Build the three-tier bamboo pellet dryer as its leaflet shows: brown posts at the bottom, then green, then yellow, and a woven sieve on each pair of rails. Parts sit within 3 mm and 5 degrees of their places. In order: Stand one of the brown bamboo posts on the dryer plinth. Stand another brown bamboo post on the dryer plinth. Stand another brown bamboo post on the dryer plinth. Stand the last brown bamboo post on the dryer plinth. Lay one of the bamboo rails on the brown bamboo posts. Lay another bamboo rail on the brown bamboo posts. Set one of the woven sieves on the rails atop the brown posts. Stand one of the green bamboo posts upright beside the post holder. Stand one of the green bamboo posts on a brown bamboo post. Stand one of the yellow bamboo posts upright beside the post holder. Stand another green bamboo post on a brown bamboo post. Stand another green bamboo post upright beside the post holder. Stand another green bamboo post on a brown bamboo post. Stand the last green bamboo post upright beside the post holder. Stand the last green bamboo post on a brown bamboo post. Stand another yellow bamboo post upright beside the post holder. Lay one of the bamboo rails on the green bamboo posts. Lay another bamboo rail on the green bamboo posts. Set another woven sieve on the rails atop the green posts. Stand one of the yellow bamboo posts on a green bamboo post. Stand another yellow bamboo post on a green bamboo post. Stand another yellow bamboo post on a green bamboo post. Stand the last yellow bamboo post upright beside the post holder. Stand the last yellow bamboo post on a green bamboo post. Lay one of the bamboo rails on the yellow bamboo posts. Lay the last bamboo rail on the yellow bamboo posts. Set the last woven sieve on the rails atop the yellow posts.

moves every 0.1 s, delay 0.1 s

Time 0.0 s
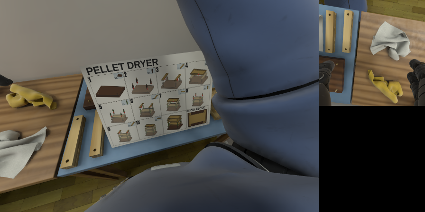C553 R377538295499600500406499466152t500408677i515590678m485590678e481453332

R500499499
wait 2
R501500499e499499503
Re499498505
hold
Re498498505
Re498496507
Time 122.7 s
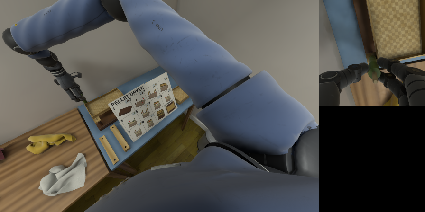C553 R367628369504600497545496411014t500481676i515520678m485515677e469510362

Rt500490500i500508500m500512501
hold
R501497499
R501489499i500499500
R500478499
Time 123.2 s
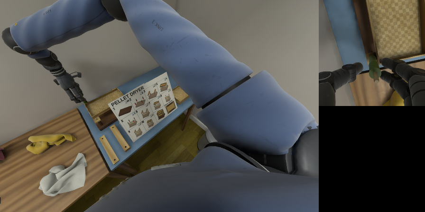C553 R368627369504600498545496411036t500470676i515529678m485528678e469510362

R500468499e499479491
R501464499500501500500e499469486
R503471500500503500500e501476490
R506483502501507500500e504491499
R509494504501511500500
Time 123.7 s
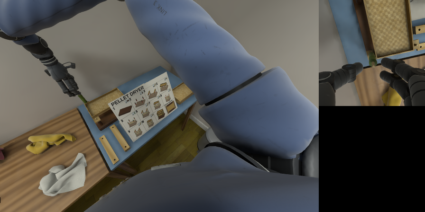C553 R368611369503600498542497409036t500470676i515528678m485528678e471497359

R512499505502514501500
R514502505502517501500
R514502505502518502500
R514502506502518502500e515501511
R514501506502518502500e515494507
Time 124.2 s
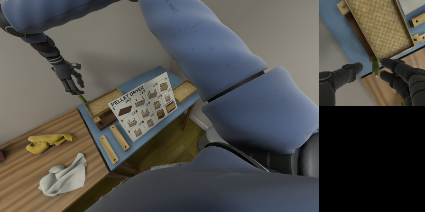C553 R375612372500600501513501401036t500470676i515528678m485528678e479498365

R514501505501518502500e514498508
R514502505501518502500
R514503506501517502500
R514502506501517502500
R514502505501518502500
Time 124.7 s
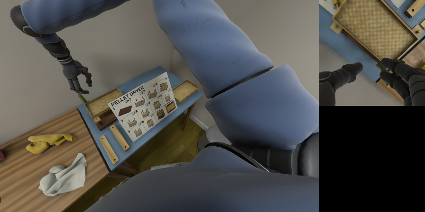C553 R382614376497600503479503402036t500470676i515528678m485528678e489498370

R514502505501518502500
R513502505501518502500
R513502506501518502500i500501500
R513503506501518503500
R513503505501517503500
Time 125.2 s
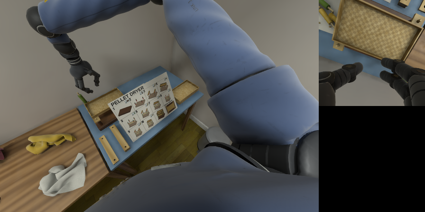C553 R390615380494600507447503415036t500470676i515528678m485528678e498502377

R513502505500517503500e516505508
R513501505500518503500
R514501505501518503500e515499505
R514503505500517503500e514494503
R513502505500517503500e514498504
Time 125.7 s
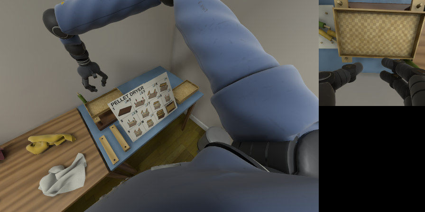C553 R396617384491599510424500435037t500470676i515529678m485528678e508503381

R513502506500518503500e516506507
R513503506500518504500
R514502506500518504500
R513502505499517504500
R513502505499517504500
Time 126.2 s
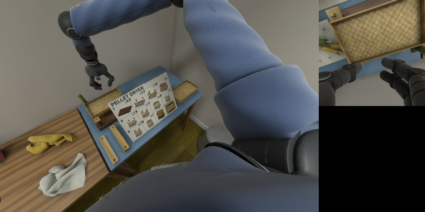C553 R404619388488598513406492467037t500470676i515529678m485528678e517505385

R513502505499517503500
R513502506500517503500e516506505
R513502505500517504500
R513502505499517505500
R514502506499518505500
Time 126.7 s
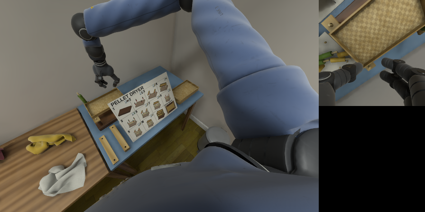C553 R412621392485598516401485499037t500470676i515529678m485528678e527509388

R513502506499518504500
R512503504498517504500
R513502505499517505500
R514502506499517505500e520508504
R513502506498517505500m500501500e518507503
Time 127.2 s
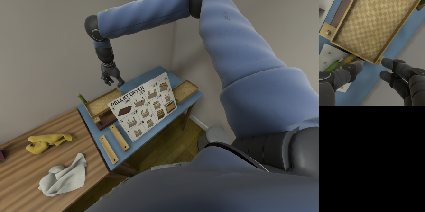C553 R419622396481596519408476532037t500470676i515529678m485528678e538514391

R513502505498517505500
R513503505498517505500
R513502505498517505500
R513502506498517505500
R513502506498517506500
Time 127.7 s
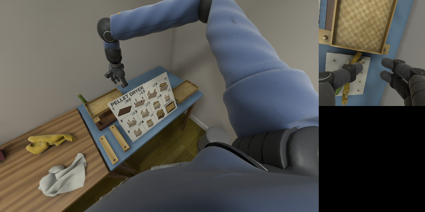C553 R426624399478595521426470561037t500470676i515529678m485529678e548519393

R513504505498517506500
R512508504498516505500e517512502
R510515502498515505500e514515502
R506528498499512504500e508523503
R502539495499510504500e504531504
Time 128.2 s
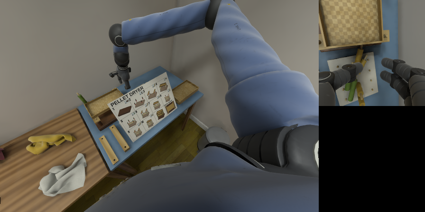C553 R433630402475594524451467581037t500470676i515529678m485529678e557525394

R500539495499508503500e501529503
R500533495499506502500
R500526496
R499517499
R499509499
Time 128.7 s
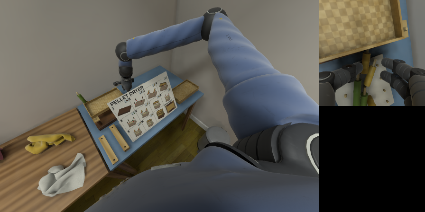C553 R433648401475593525462467586037t500470676i515529678m485529678e557537395

hold
hold
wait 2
R498499499
hold
hold
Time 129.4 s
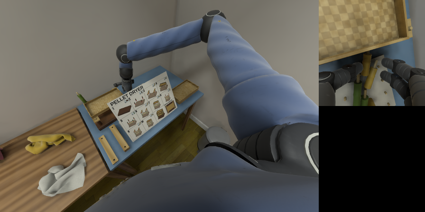C553 R432649401475593525462466586037t500470676i515529678m485529678e556539395

R499498498
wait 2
R497505499500500501500
R494512499499500502500e500510501
R495517499
R495517498
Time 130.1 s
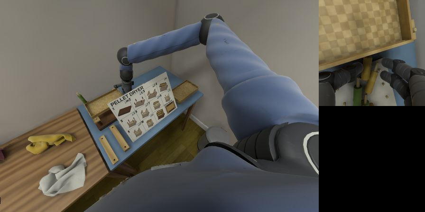C553 R431655401473593524462467586037t500470676i515529678m485529678e556543396

R497515497
R498509498t500503500i500497500m500496500
R500504498t500504500i500496500
R500501499m500496500
Rt500504500i500496500m500496500
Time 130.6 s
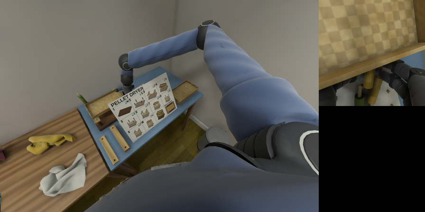C553 R430661400473593524462467586031t500473676i515527678m485526678e554548396

Rt500504500i500496500m500496500
Ri500496500m500496500
Rt500504500i500496500m500501500
Rt500504500i500496500
Ri500496500
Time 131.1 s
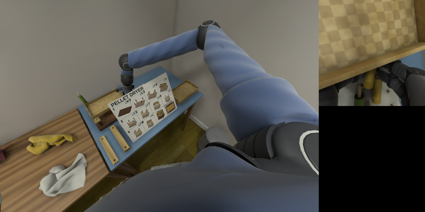C553 R430661401473593524462467586022t500478676i515522678m485523678e554548396

Rt500499500i500499500m500499500
Rt500507497i500494498m500492498
Rt500515494i500488495m500486496
Rt500520492i500485494m500484495
Rt500517493i500485494
